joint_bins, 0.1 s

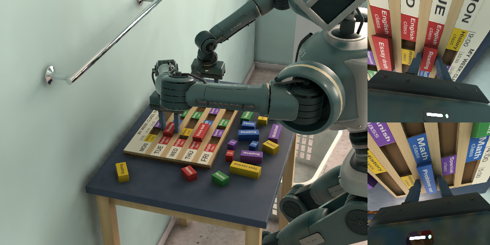R joints 104 19 -126 80 -79 70 -47, 532 -154 35, 5 -20 -98, 97 23 0, 42. L joints 93 27 -107 82 96 -74 -24, 521 126 33, 0 -1 -100, 98 21 -1, 37. Torso joints 274. Base. Camera -343 1368 983, 47 -71 -52, -85 -53 -3

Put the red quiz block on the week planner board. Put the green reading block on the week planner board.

131 129 129 129 130 131 127 97 131 129 130 130 129 125 128 85 128 128 128 128
